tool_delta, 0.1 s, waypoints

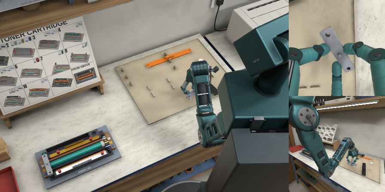R 257 1187 914, 0 100 1, -19 1 -98, 28, tips 0 -22 151, 18 11 152, -22 12 150. Base. Camera 1252, 2 80 60, 100 -3 0

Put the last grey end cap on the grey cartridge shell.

R421566469499499464484t500502499i491495496m500501500 B500500499
